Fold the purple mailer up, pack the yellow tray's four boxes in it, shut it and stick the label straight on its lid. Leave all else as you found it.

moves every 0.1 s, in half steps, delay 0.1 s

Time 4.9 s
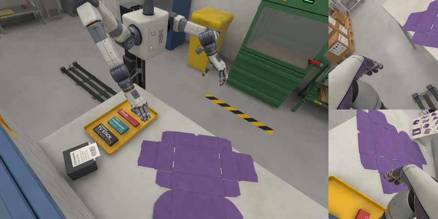C548 R479665393500600500576500435096t515488623i521606624m504606625r487607622l472604602e420556444 L578640438500600500424500564096t515512623i521394624m504394625r487393622l472396602e588619528

hold
B503500498
B512500492
B525500483
B538500474
B549501468
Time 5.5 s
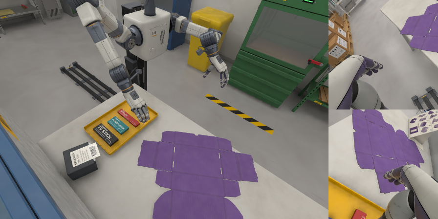C548 R478665390500600499575499434096t515488623i521606624m504606625r487607622l472604602e421556442 L578639433500600500425501566096t515512623i521394624m504394625r487393622l472396602e591619522

B557503463
B562505459
B563506457
B562508457
B559510459
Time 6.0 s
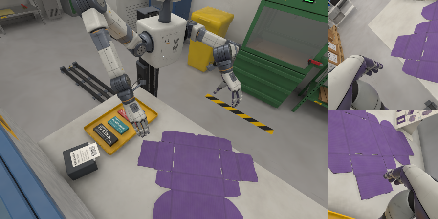C548 R480665369500600500563500423096t515488623i521606624m504606625r487607622l472604602e430556431 L586640396500600500436500577096t515512623i521394624m504394625r487393622l472396602e610619486

B555511462
B548511467
B537510474
B525507482
B513504491
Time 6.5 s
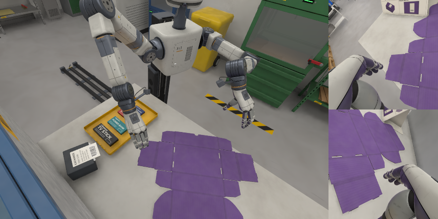C548 R482666355500600500553500415096t515488623i521606624m504606625r487607622l472604602e440556423 L590641368500600501446499584096t515512623i521394624m504394625r487393622l472396602e625619454

hold
hold
hold
hold
hold
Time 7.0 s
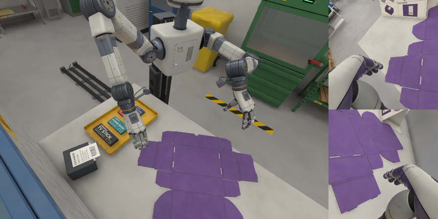C548 R481665355500600500553500415096t515488623i521606624m504606625r487607622l472604602e441556422 L589640368500600500447500585096t515512623i521394624m504394625r487393622l472396602e627619450

hold
hold
hold
hold
hold
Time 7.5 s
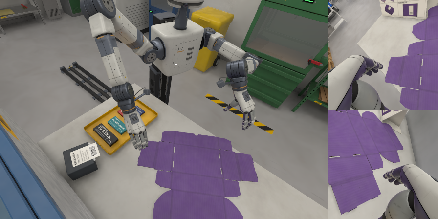C548 R481665355500600500553500415096t515488623i521606624m504606625r487607622l472604602e442556422 L590640367500600500447500585096t515512623i521394624m504394625r487393622l472396602e627619450

hold
R502500498
R504498492496500496500
R506494484490500494500
R508492476486500490500
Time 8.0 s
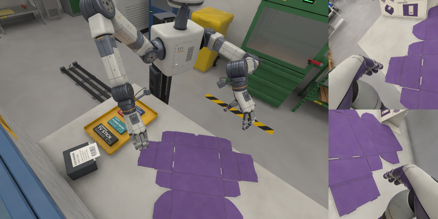C548 R482665354501600499553499415096t515488623i521606624m504606625r487607622l472604602e441557422 L590640367500600500447500585096t515512623i521394624m504394625r487393622l472396602e627619450

R510490470484500488500
R510490464480500488500e448544501
R507490460478502490500e442556501
R505494458478506490500e440566499
R503496458480508492500e442574497
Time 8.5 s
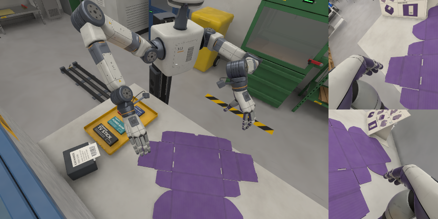C548 R485662344511598481551478417096t515488623i521606624m504606625r487607622l472604602e429566422 L590640367500600500447500585096t515512623i521394624m504394625r487393622l472396602e627619450

R503502462482508494500e444580495
R506508466486508498500e450588491
R510516474492506500500e458592489
R516522482498504502500e466596486
R522528490504500504500e476590484
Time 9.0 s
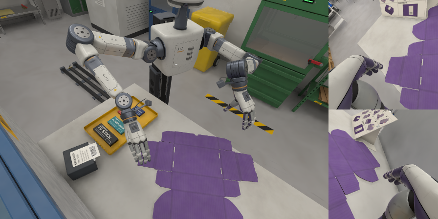C548 R487664335512594469544467417096t515488623i521606624m504606625r487607622l472604602e416587420 L590640367500600500447500585096t515512623i521394624m504394625r487393622l472396602e627619450

R530528498508496504500e486584482
R536526506510492504500e492580482
R540524511510488504500e498572482
R538520513508486502500e502562484
R534516514508486502500
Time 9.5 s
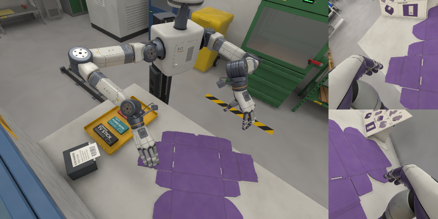C548 R495672336511597478550475417096t515488623i521606624m504606625r487607622l472604602e413610415 L590640367500600500447500585096t515512623i521394624m504394625r487393622l472396602e627619450

R530510512508488502500
R522508510506490500500
R512504506
R504500502500498500500
hold
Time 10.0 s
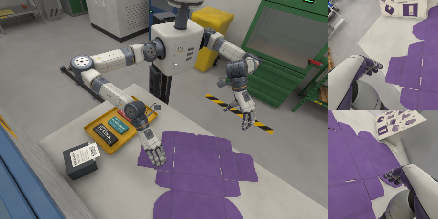C548 R501674339512598483557479421096t515488623i521606624m504606625r487607622l472604602e414618413 L590640367500600500447500585096t515512623i521394624m504394625r487393622l472396602e627619450

R500500500
hold
Lt501500500i500499500
Lt524485503i501491496m500495499r500499500
Lt552455494i503480490m500483497r499490497l499497498
Lt558426475i505465476m500470490r497479491l496495496
Lt529411456i505468475m500463481r496475486l491488490
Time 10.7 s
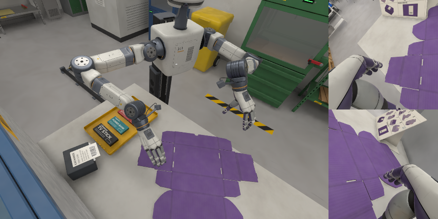C548 R501674339512598483557479421096t515488623i521606624m504606625r487607622l472604602e414618412 L590640367500600500447500585096t529505625i521391623m504391625r487392621l472396602e627619450

Lt494426458i503482483m500476486r496475481l489482483
Lt480457474m500487490r498484486
Lt483482490i500498497m501493493r499489490l496492491
Lt491494498l499497496
Rt501501500i500501500 Lt494497500
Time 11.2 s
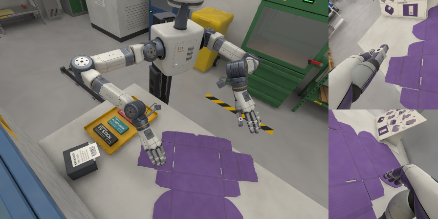C548 R501674339512598483557479421096t515488623i521606624m504606625r487607622l472604602e414618412 L590640367500600500447500585030t562400576i526360601m504350606r483357599l461379588e627619450

Rt524515503i501509496m500505499r500501500 Lt496498500m500499499
Rt552545494i502520490m500517497r499510496l499503498 Lt498498499
Rt558573475i505535476m500530490r498521491l496505496 Lt501500499
Rt529588456i505532475m500537481r496525486l491512490 Lt501500499
Rt494574458i503518483m500528481r496525482l489518483
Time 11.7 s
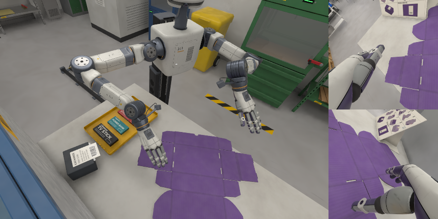C548 R501674339512598483557479421082t566527618i523625615m504624622r487617618l471606601e414618412 L590640367500600500447500585029t556397575i526359601m505347602r482355598l461380588e627619450

Rt481544473m501515488r497516487 Lt499499500
Rt483519489i501502497m501506494r499511490l496508491
Rt491506497l498504495
R500504500t494503499l499502497 L498506502500502500500t501500500
R500516500502500502500i500503496 L490524510498508500500t500500499
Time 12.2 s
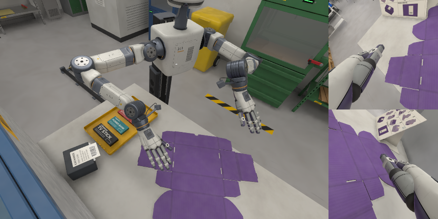C548 R501674339512598483557479421029t559602575i527640601m505653603r483644598l461621588e414618412 L590640367500600500447500585028t556396575i526359601m505347602r482355598l461379588e627619450

R500528500504500502500l500502498 L480544520498514500500t500500499
R500534500504500504500 L470564528498520498500t499500500
R498538500504500504500 L466576534496522498500t498499501
R500544502506500504500l500502498 L463582539496524500500t498499501
R500546502506500504500l499502498 L463582539496526500500
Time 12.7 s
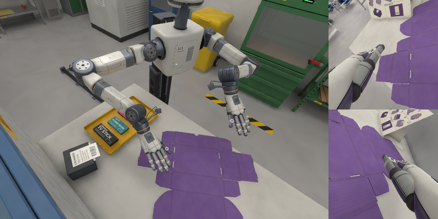C548 R501681339510599486558483420028t556604575i526641601m505653602r483645598l460623585e415622411 L584653373501600498459503591029t556396574i526359601m505347602r483355598l461379588e631628454

R500544500504500504500 L461586539496528500500t501500500e518550528
R500538500504500504500 L462584537496526500500t499500500e516546528
R500534502504500504500 L463584539496526498500e512550528
R498526502504500502500l500501499 L463584539496526498500t497499500l499498497e510548528
R498514500 L464580536496526500500t498499500e508544528
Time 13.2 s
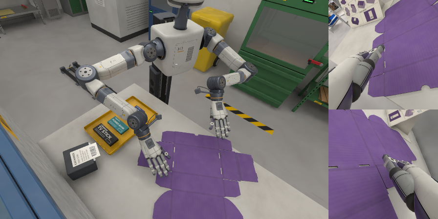C548 R501692339506599491558489420028t556604575i526641601m505653602r483645598l460624585e417629410 L574675383501600493483507598029t556397574i526359600m505347602r483355598l461379588e635642461

R500504500 L466572532496524500500t498499500e506540526
L472560526496518500500t502500500e502534520
L480544520498512500500
L490522510498506500500
Lt499500500
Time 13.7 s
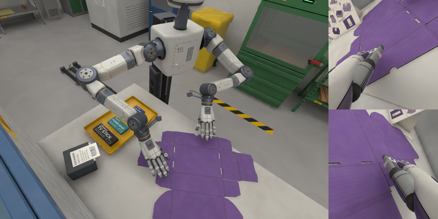C548 R501694340506599492558490419028t556604575i526641601m505653602r483645598l460624584e417630410 L566693391500599490502510599028t555396574i526359600m505347602r483355598l460379588e636652466

Lt501500500
Lt501500500
R500504500500500502500 L500506500502500500500t501500500
R502520498504500504500 L502520498508500500500
R504534496508500506500 L502534498510500500500t501500500
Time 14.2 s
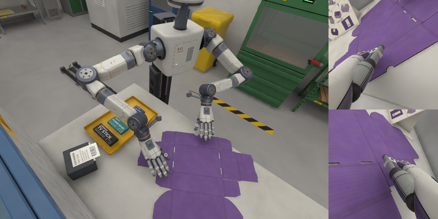C548 R501694339506599492558490419028t556604575i526641601m505653602r483645598l460624584e417631409 L565694391500599490502510599028t557396574i526359600m505347602r483355598l460379588e636652467

R502538496 L502536498
R500532498502500502500 L500532500504500500500
R500528502 L500528500t499500500
R500526502 L500526502t498499500i501498497
R500522500i501502497 L502524500i501499498r500499499
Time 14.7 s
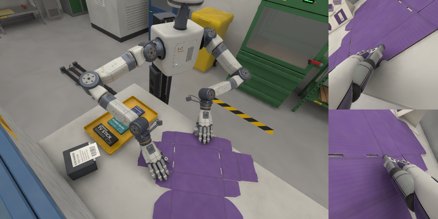C548 R501701339504600495559494419029t556604575i526641600m504654601r483645598l460624583e420637408 L566701391500600494502506600031t558397574i526358599m504345600r483355598l460379588e635655467

Lt499500500i502499498m500504505r500499499
Ri502501498 Li502500499
Ri502501497m500497504 Lt499500500i502500499m501505506r500501501
R498514500i502501497m501496505r499499501 L500514498i502501499m501506507r500502502
R494514504i502501497 L496514502i502503502m501507508r500501501
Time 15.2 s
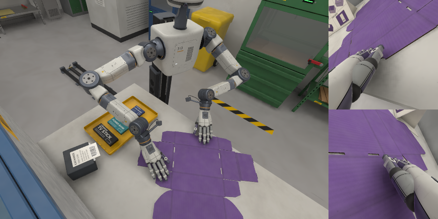C548 R501702339505600493558491419031t556604575i526643597m504656598r483645597l460624583e419637409 L566702391500600491502509600032t556397574i526356596m504343597r482353595l460379588e635657468

R488514510i502500497m501494507 L490514508i502501498
R482514518i502500497 L482514516i502500497m501507508r500502502
R476512524508502504500m500493509r500498502 L478514522i502501499m501508509e494498492
R476512530i501498499m500492509 L480512524508504500500i502501498r500503503
R480512530506504504500i500499501m500492510r500497503 L488512522508506500500i501501500m502511513r500504504
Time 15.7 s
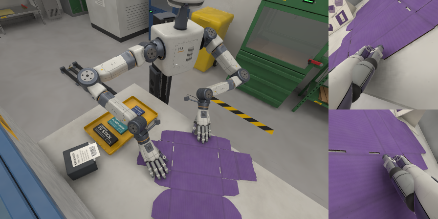C548 R498703342505600493558492419032t556604575i528644594m505658597r482646595l460624583e417632410 L563703393500600491502509600032t555396574i528356594m503342596r482353595l460379588e634657468

R486512524i499499503r500497504 L494512518i500501502m503511513r501504504
R490512518m500490511r500497504 L496512514i498501504m503510512r501503503
R494512512i499500502 Lm503512513r501504504
Ri499500502m500490511r501496504 Li499501502r500502502
Ri499501500m501488513 L500514504510502500500i499501502m503513514
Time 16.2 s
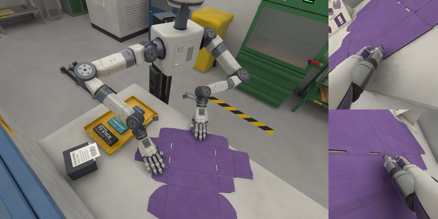C548 R496702347504600493557491418032t556604575i527644596m504656598r482646597l460624583e415626412 L561702397500600491504509599032t555396574i527356595m503343598r482355596l460379588e634657469

Ri499499502m501487513 L500514504m503514514
Rm501487514 Lm503514515r501501502
R496514508508502504500m501486514 L502514506m503515515
R500516518508504504500r501497503 L508514508510504500500m504516516r501502503
R506516528508506504500i500496504m501486514 L520514512510506500500i499501502r501503504
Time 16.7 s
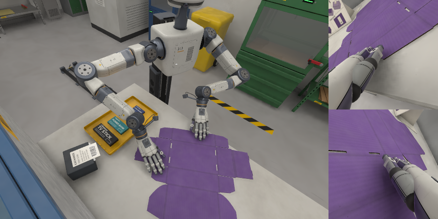C548 R496702347505600492557491418031t556604575i526644597m504655599r482644598l460624583e415626412 L562702397500600491505509599031t555396574i527356596m504344599r482355596l460379588e635657469

R515516540508510504500m502486514r501497503 L534516516510510500500m503517516
R523516548508512504500i501497502m503486514r502497503 L548516517510512500500m501517516l500498497
R533516552508512504500i501501499r502497503 L560516513510512500500m499517516r498502502
R541518551510512504500i501502498m504486514 L568518511512512500500e543472539
R547518551510512504500i501502498m505486513 L572518513512512500500e543466539
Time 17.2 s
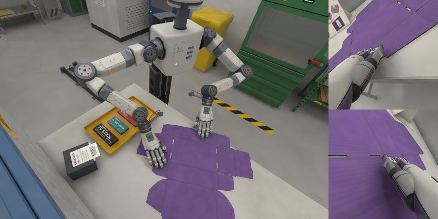C548 R500702355505600491548490413029t556604575i526642598m502654601r483642599l460624583e415628412 L570702400499599490515510598030t555396574i526357598m509346601r484356599l461379588e643655477

R549516551510510504500r501498503 L572518515512510500500i500500499m497517516r498501501e539468541
R547516553510508506500m506486514 L568518521512508500500i500501500m496517516e535472544
R545518555510506506500m507486513r501499502 L562518529512506500500i500500499e531474544
R545518557510504504500r501501499 L557518537m495517516r499500500
R541516557m507485514 L551518543512500498500m495517516
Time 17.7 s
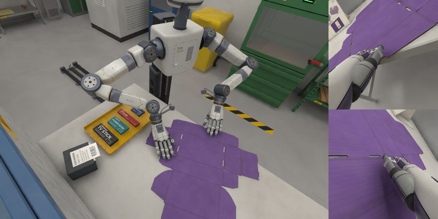C548 R511702366504599490539490408030t556604575i527644596m502654601r483643600l460624583e420643411 L585702404498599490525510596029t555396574i526358599m509346601r482356599l461379588e653647490

R535516550512494504500r500501499 L537518553512494498500i501499497m494517515
R526516536512486504500m507485514 L517520560512488498500i502498497m493517515r501499499
R514516508510478506500 L491520554512478500500i502498496
R504516480510472506500r499500500 L469518544512472500500i502498496m495517515
R499518458510468506500r499500499 L454518531512470500500i502498495m497517516
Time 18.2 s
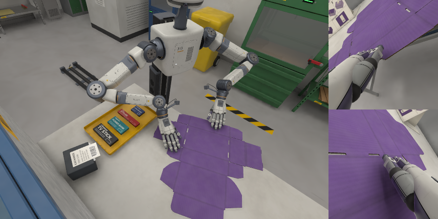C548 R520702376504599491544490411030t556604575i527644596m505654601r483645598l460624583e424651410 L591702417498599490519511598029t555396574i526358599m503346601r482356598l461379588e657648503

R497518446510468504500 L448518521514468500500i502497494e467540448
R499518442512468504500 L444518513514468500500i501497494m504517516e459540437
R501518438512468506500m501486513 L442518509512470500500i499500500m506518517e451544435
R505518438510470508500 L442518507512470500500m508518517e445546435
R509518440510470508500m500486513 L442518505512472502500m509518517e437544433
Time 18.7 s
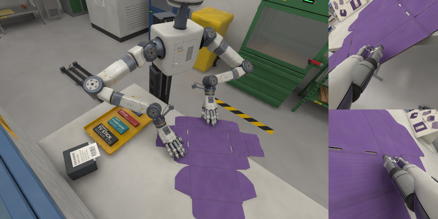C548 R520702364506599492567490427030t556604575i527644596m510652603r482644597l460624583e422643408 L579702422501599490490510599031t555396574i528354593m496346601r482355598l461379588e649659493

R515518440510470506500m495487512 L442516499512472502500i500501502m509518517
R519520440508470506500m494488512 L446516495512472502500m510519517
R525520442508472508500m494488512 L456516487512476502500
R533520444508476510500m496488511 L472518480512480502500
R539520443508480510500m496489510 L486518474512482504500m507519517
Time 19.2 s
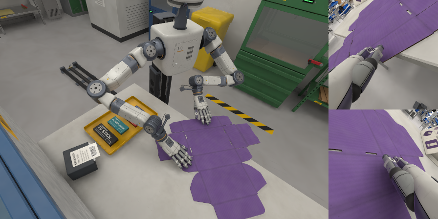C548 R525702349509599493584489448029t556604575i527644596m508652604r482645597l460624583e429647403 L566702421503599490464511593030t555396574i527356596m502346601r482355598l461379587e633669478

R543520445508482510500m496490509 L494518470512484504500
R545522445508484510500m495491508 L500518466512484506500
R545522447508484510500 L504518464512486506500
R545522449508484512500m496492508 L505518462512486506500
R547520449506486512500 L507518462512486506500e482498482
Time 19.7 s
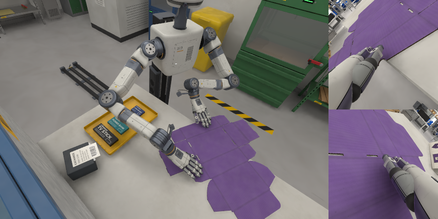C548 R536701335510599495592489463029t556604575i527644596m504651605r482645597l460624583e445654394 L563702414505599490449511586029t555396574i527356596m508347602r482355598l461378587e624671471

R549522449506486510500m498492508 L507520462512484506500m500517515e482498482
R549520449506486510500m498493508 L509520462512484506500m499517515
R549520451504486510500m498493507 L511520462512486506500l499498497
R551520453504486510500 L514518464512486508500
R549518459504488510500m498489510 L516518468512486508500m497516515
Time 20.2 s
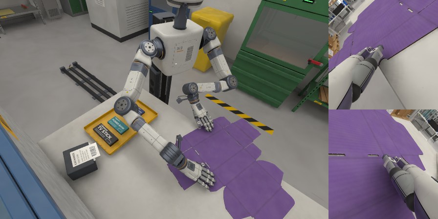C548 R548702323510599497596490475030t556604575i527644596m504653603r482645597l460624583e465657387 L564702404507599491438511578029t555396574i527356596m509348603r482355598l461378587e619670466

R544518467504490510500m498493507 L516520472512488508500
R536518476504492510500m498492508 L514520478510492508500m496516515
R526520482504494510500m498493507 L512520486510494508500m495516515
Rm499493507 L510520492m495516515
Lm494516514
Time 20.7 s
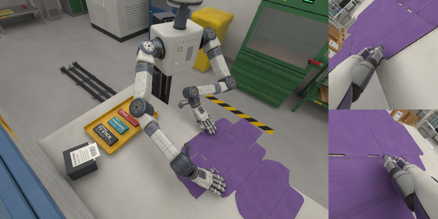C548 R558702316510600498598490485030t556604575i527644596m504653603r482645597l460624583e483653383 L566702398507599492432511572030t555396574i527356596m508347602r482355598l460379587e616670464

hold
R502518496 Lm494516514
R502518496502500510500
R502510498 L508512500
R502488498 L508490500m494516514
R502464498 L508466498e504484490
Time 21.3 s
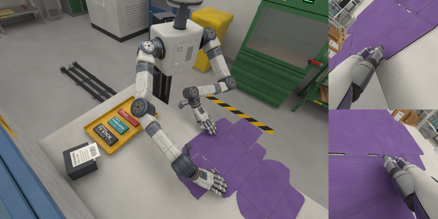C548 R558702316509600498598491485030t556604575i527644596m504653602r482645597l460624583e484653383 L567702398507599492432511573029t555396574i527356596m506348603r482355598l460379587e616670463

R500448498 L504452500e502478484
R500448500m500502499 L500452502m498508506
R498470502m501506494 L498470502m503494496
Rm501506494 Lm504489492
Rm501504495 L500500498m504489491
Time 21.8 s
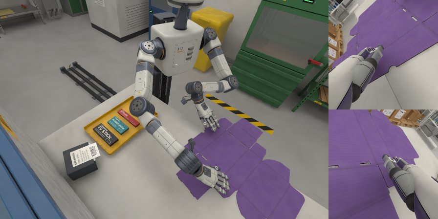C548 R559691316506600499599494485028t556604575i527644596m503650607r482645597l460624583e483648381 L567692398504600496431506572022t555396574i527356596m500362616r482355598l460378587e617666461

Lm502492492
R500500500 Lm501494493
L500500502
L514496510498500504500
L532490522498502508500e544494525
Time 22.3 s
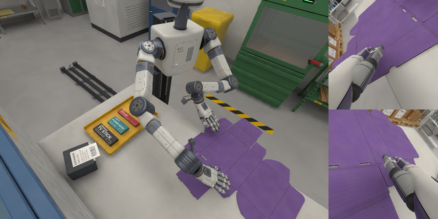C548 R558691316505600499599495485030t556604575i527644596m504654602r482645597l460624583e483648381 L567692398504600496431505572029t555396574i527356596m504347603r482355598l460378587e617666460

L552482535496506512500e577478541
L569474545496508516500e591480563
L579472553496508520500e593488587
L579472555494508520500e587492601
L579472555494508520500e582488609
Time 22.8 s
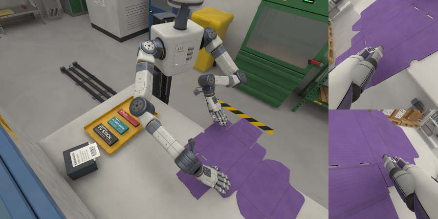C548 R558692316505600499599495485030t556604575i527644596m504654602r482645597l460624583e483648381 L579687406493600494434500575030t555396574i527356596m505347602r482355598l460378587e635662474

L579472555496510520500e574482619
L581474553494512526500e564482637
L579478551492514532500e552480653
L565486543491516538500
L546492531489518544500
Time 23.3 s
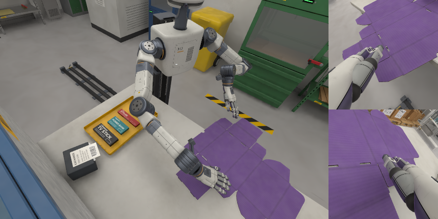C548 R558692316505600499599495485030t556604575i527644596m504654602r482645597l460624583e483648381 L601679422468594490444490582030t555396574i527356596m505347602r482355598l460378587e654658508

L530500518489516540500
L520502508490512532500
L510502502494508520500
Ll500499498
L500502500500500502500
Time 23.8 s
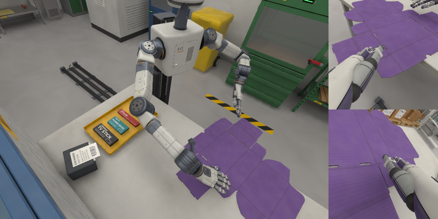C548 R558692316505600499599495485030t556604575i527644596m504654602r482645597l460624583e483648381 L608678427440579488460483590030t555396574i527356596m505347602r482355598l460378586e657653531

hold
hold
hold
L500500500 B501500498
B507502489
B517505474
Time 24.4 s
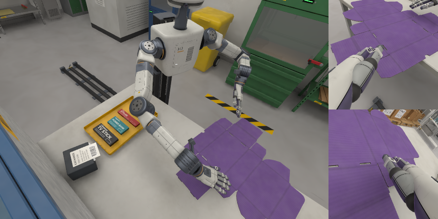C548 R558692315505600499599495485030t556604575i527644596m504654602r482645597l460624583e483648381 L608678426439579488460483590030t555396574i527356596m505347602r482355598l460379588e657653531

B527509459
B535513446
B541517437
B544520430
B543522430
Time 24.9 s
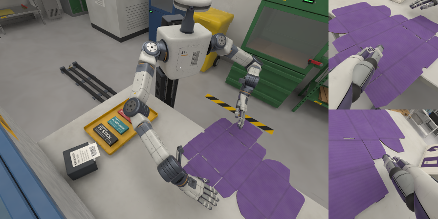C548 R539692302505600498595495469030t556604575i527644596m504654602r482645597l460624583e476648379 L606678403438579498475482595030t555396574i527356596m505347602r482355598l460379588e671653499

B539523433
B533522441
B526519452
B517513467
B509507482
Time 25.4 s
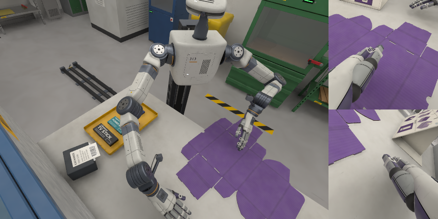C548 R512692291504600497585495448030t556604575i527644596m504654602r482645597l460624583e468648381 L600678374439579513498482598030t555396574i527356596m505347602r482355598l460379588e686653452

hold
hold
hold
hold
hold
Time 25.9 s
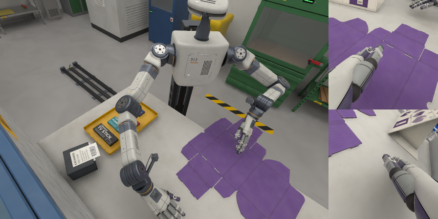C548 R508691291504600497584495445030t556604575i527644596m504654602r482645597l460624583e467648382 L599678372440579514500483598030t555396574i527356596m505347602r482355598l460379587e687653446

hold
hold
Re498504500 L500498502e500506498
R500498500e496510498 L500498500e502510496
Re496514498 Le502514494
